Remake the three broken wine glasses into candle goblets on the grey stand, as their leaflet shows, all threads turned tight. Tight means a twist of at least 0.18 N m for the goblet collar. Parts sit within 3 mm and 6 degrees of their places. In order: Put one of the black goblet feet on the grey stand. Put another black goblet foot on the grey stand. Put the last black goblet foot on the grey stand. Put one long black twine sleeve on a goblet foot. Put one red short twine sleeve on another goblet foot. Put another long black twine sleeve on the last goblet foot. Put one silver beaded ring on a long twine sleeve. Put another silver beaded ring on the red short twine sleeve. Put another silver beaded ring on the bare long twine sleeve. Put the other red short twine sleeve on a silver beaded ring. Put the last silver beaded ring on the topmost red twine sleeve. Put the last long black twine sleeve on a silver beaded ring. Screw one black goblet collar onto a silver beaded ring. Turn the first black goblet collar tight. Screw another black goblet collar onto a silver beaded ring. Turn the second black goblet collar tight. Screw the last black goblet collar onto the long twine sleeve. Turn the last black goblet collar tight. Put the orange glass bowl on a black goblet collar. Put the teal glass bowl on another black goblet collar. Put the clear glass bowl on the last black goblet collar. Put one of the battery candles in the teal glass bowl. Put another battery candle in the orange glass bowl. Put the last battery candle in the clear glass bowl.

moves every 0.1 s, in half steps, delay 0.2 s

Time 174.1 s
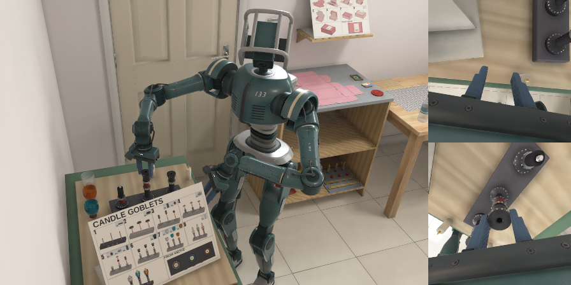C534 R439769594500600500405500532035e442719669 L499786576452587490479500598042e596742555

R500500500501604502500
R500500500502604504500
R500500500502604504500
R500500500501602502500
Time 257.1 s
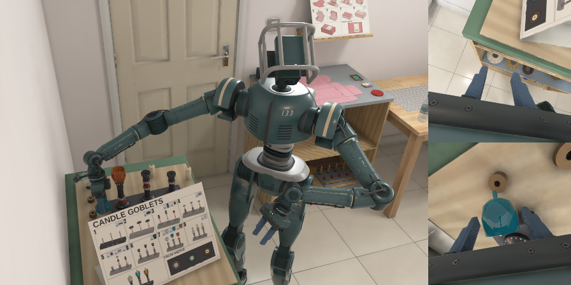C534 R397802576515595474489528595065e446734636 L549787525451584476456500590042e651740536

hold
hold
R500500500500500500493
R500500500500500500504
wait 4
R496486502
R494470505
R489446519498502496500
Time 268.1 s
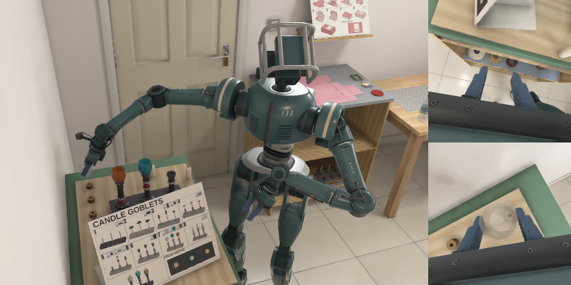C534 R370782615452588497492500600056e444722672 L540786555448584482468500595042e637750536

R503470488498474496500
R503478492501480497500
R502486495502486499500
R501494497
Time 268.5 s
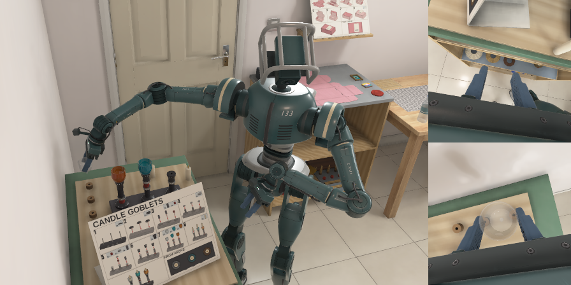C534 R371774611457589486469500595056e445719675 L539785558448584483469500595042e635750535

hold
hold
B500500499
B499498493
B498495480
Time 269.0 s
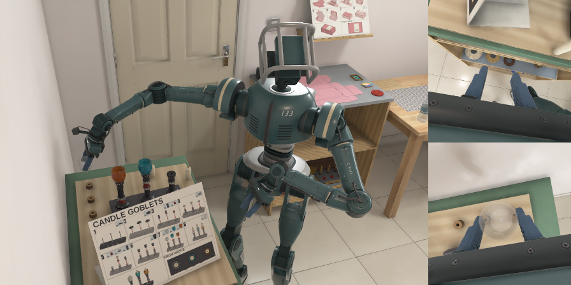C534 R371774611457589485466500594056e445718675 L539786558448584483469500595042e635750535

B496492466
L497500504 B494490453
B493488443
B492486435
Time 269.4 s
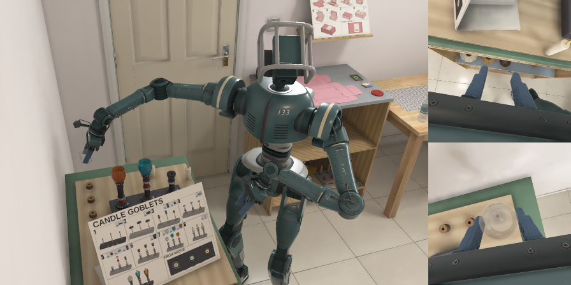C534 R368774629456589488474499596056e446718684 L531786563447584487477500597042e628750534

B491485430
B491484428
B491485429
B492486433
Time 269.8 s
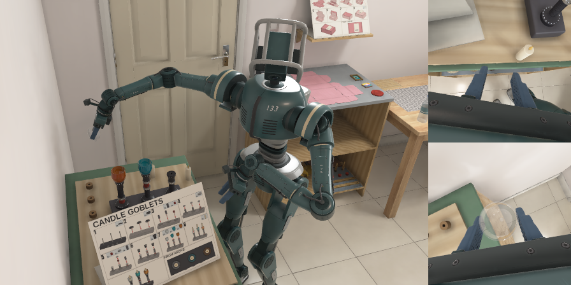C534 R367774677455589497494500600056e454718714 L513786580445584498497500600042e603751532

B493487440
B494489449
B495491461
B497494475
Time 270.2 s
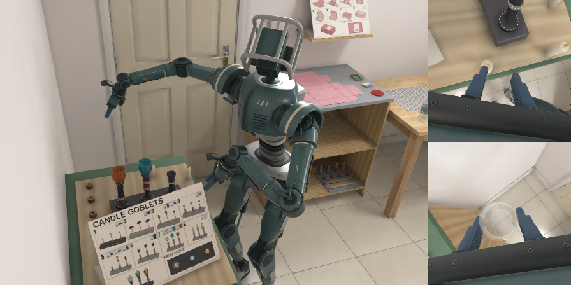C534 R376774728455589507515500599056e471718749 L498786602446584510518500598042e572751536

B499498489
hold
hold
hold
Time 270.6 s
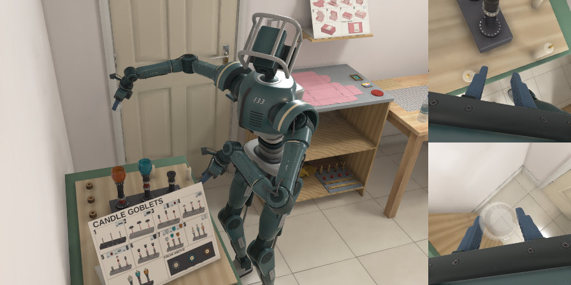C534 R380774739455589509520500598056e476718755 L496786607447584512523500597042e566751537

hold
hold
hold
R516498477500492500500
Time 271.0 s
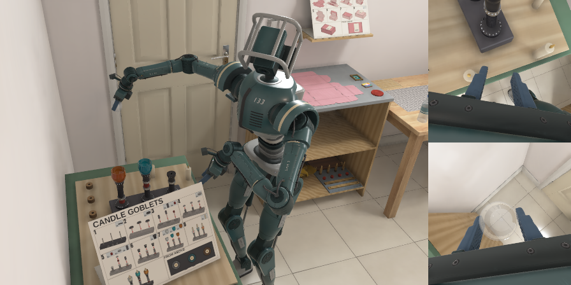C534 R380774738455589509520500598056e476718755 L496786607447584512523500597042e566751537

R530496452500482500500
R545494432500476500500
R554492419498470501500
R558492412498468501500
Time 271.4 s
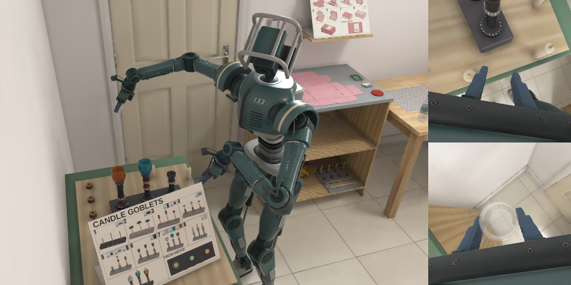C534 R384773731455589506511499599056e477717756 L496786607447584512523500597042e566751537

R560492412500468500500
R559492410500468500500
R559492410498466501500
R560492412498466501500
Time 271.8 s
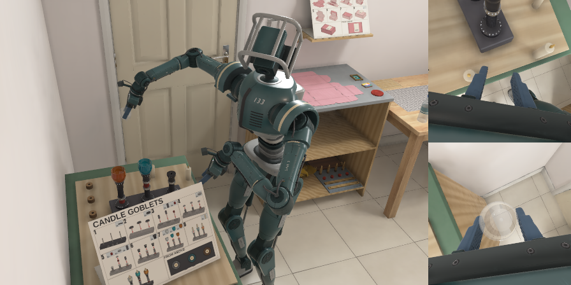C534 R397771712454588495487499599056e482712760 L496786607447584512523500597042e566751537

R558492412500468500500
R559492410499468498500
R559492410498468501500
R560492412498468501500
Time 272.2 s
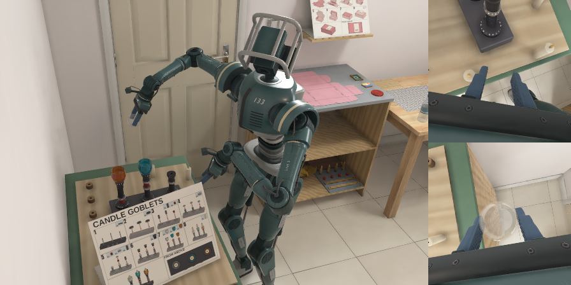C534 R412769690457588481460500592056e481712760 L496786607447584512523500597042e566751537

R560490412500468500500
R560492412500468500500
R560492412498468501500
R561492413497468499500e468530466
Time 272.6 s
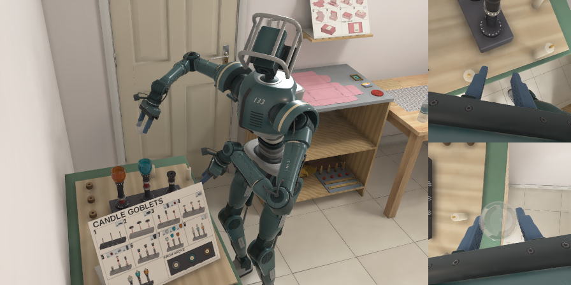C534 R424768673461588473442499581056e478716757 L496786607447584512523500597042e566751537

R561492413497468499500
R561492411498468501500
R561492411500466500500
R562490413500466500500
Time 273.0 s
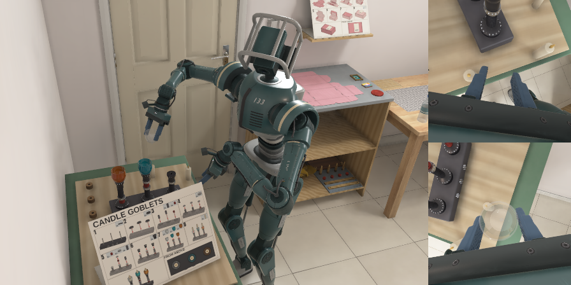C534 R440766652470587462422500562056e469726746 L496786607447584512523500597042e566751537

R562492413498468501500
R562492413498468501500
R561490415497468499500
R558492421499472498500
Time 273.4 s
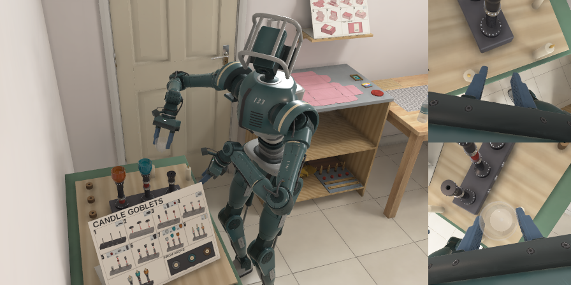C534 R453764632480587455409499540056e461735730 L496786607447584512523500597042e566751537

R549494432498474501500
R538496449498480501500
R525496468500488500500
R511498486
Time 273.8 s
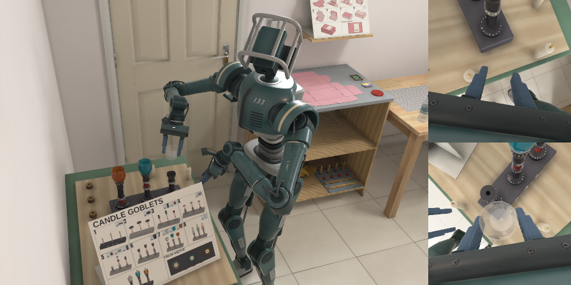C534 R464762618489587451402500522056e457739714 L496786607447584512523500597042e566751537

hold
hold
R494502465
R488504433
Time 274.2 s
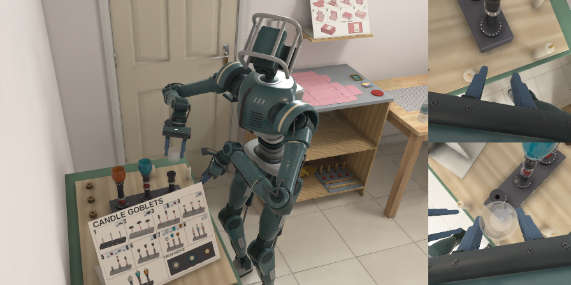C534 R466762616490587451402500520056e456739712 L496786607447584512523500597042e566751537

R489506434
R493506457
R495506480
R497510495
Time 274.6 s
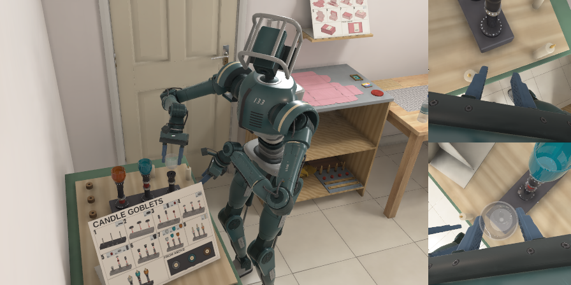C534 R464763604490587452402500520056e455740702 L496786606447584512523500597042e566751537

R500518500
R501520502
hold
R500502500
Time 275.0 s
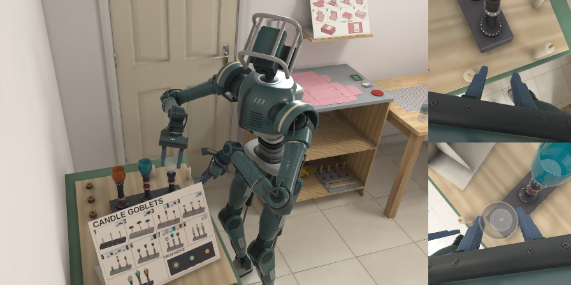C534 R463766603490587451402500520056e456742700 L496786607447584512523500597042e566751537

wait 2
R500506500
R500510500
R500510500
R500508500500500500515
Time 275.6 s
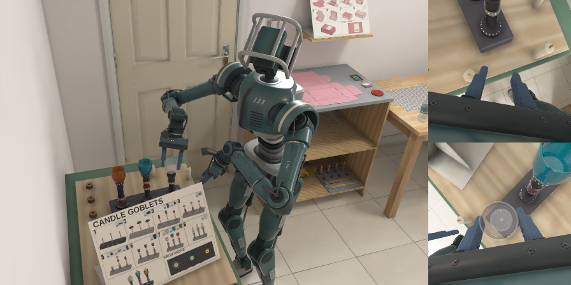C534 R463768603490587451402500520056e456742700 L496786607447584512523500597042e566751537

hold
hold
hold
hold
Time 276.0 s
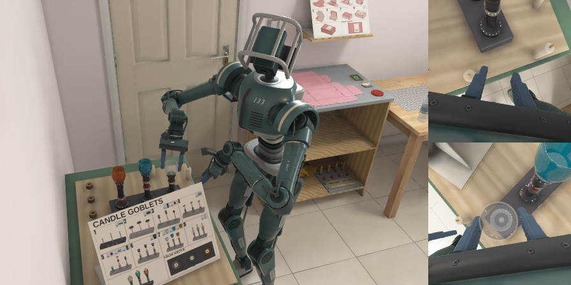C534 R463769603490587451402500520066e457743700 L496786607447584512523500597042e566751537

hold
R500472500
R499446503500500500470e487470495
R500436513
R497444530500502500500
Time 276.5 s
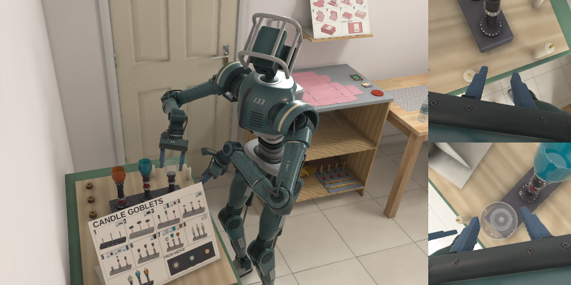C534 R463767603490587451402500520071e456742700 L496786607447584512523500597042e566751537

R488460550500504500500
R478480566500506500500 L497500504
R466510572499506498500 L489498523499508498500
R459536571499506498500 L479498543498516496500
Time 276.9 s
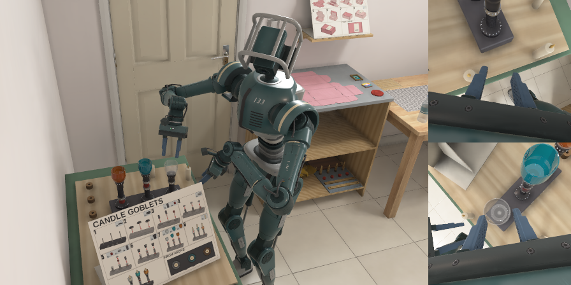C534 R462755611489586451402500522041e454735708 L496786607447584513523500597042e566751537

R452556567500506500500 L468500562499522494500
R449566560500508500500 L463498575499524494500
R447574556500508500500 L461498581498522496500
R448576554500506500500 L458498580498516496500
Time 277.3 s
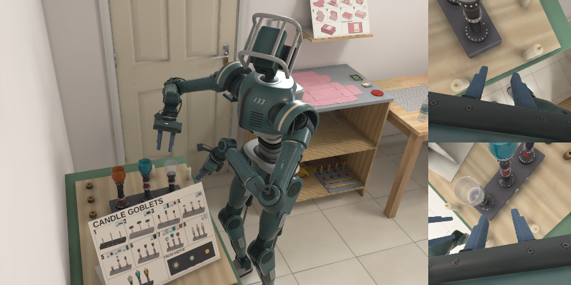C534 R452763626487586451404500527041e460736727 L490785617451585519535500594042e553752545

R454570548500506500500 L460496574499508498500
R460562541 L467496565
R470546530501502502500 L475498545
R481528520 L484498527
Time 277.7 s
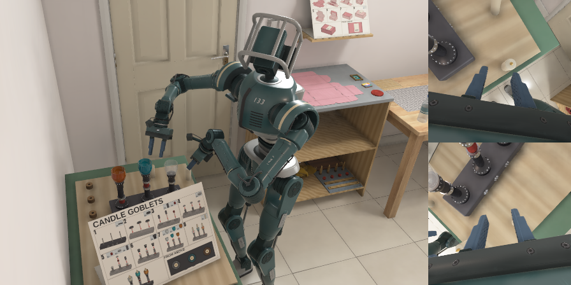C534 R441779637485586452405501532041e466737737 L482785634455587522544500590042e538752558

R491512509 L493498512
hold
hold
hold
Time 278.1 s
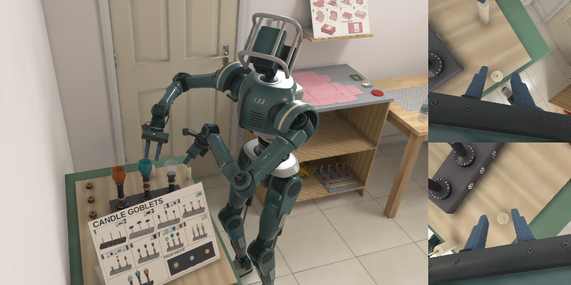C534 R437785641484586452405500532041e467737739 L479785640455587522544500590042e536752561

R500500500
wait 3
L500526500
L498550501
L500558500
L500552500
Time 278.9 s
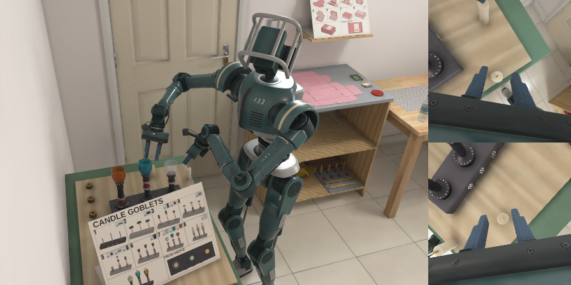C534 R437785641484586452405500532041e467737739 L478787640455587522544500590042e536753561

L500538500
L500522500
hold
hold
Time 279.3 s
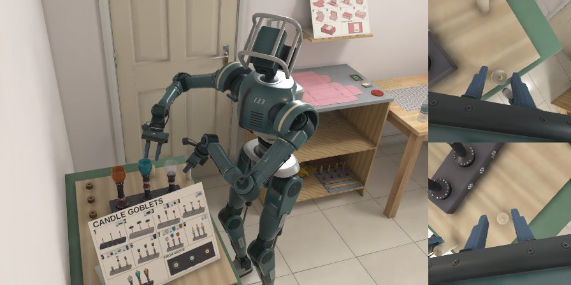C534 R437785641484586452405500532041e467737739 L478798640455587522544500590042e539758562

L500500500500500500475
hold
hold
hold
